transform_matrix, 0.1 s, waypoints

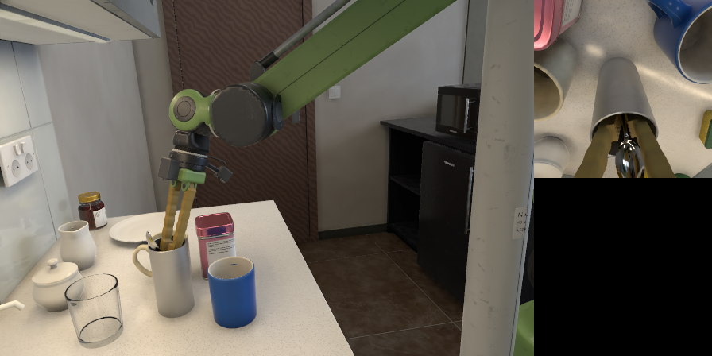R 302 586 107, -21 30 -93, -82 -57 0, 4. Camera -341 500 417, 95 -14 -28, -17 -98 -6
matrix: 0.532 -0.821 -0.207 0.302 -0.764 -0.571 0.302 0.586 -0.366 -0.003 -0.931 0.107; gripper: 0.004

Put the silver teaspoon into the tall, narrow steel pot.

matrix: 0.533 -0.821 -0.206 0.302 -0.764 -0.571 0.300 0.587 -0.364 -0.002 -0.931 0.104; gripper: 0.000
